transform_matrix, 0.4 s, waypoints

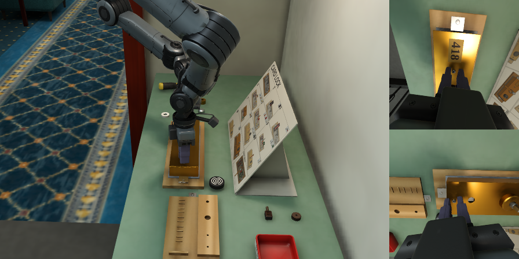R 250 -83 82, 0 0 -100, -21 98 0, 16. L 251 115 82, 1 0 -100, 99 -10 1, 16. Base. Camera 288 -1109 849, -1 84 -54, 100 2 2
right matrix: -0.978 -0.206 -0.001 0.250 -0.206 0.978 -0.004 -0.083 0.001 -0.004 -1.000 0.082; gripper: 0.016
left matrix: 0.101 0.995 0.006 0.251 0.995 -0.101 -0.003 0.115 -0.002 0.006 -1.000 0.082; gripper: 0.016
base: 0.000 0.000 0.000

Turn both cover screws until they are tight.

right matrix: -0.978 -0.207 -0.001 0.251 -0.207 0.978 -0.004 -0.083 0.002 -0.004 -1.000 0.071
left matrix: 0.109 0.994 0.005 0.251 0.994 -0.109 -0.002 0.114 -0.001 0.005 -1.000 0.072
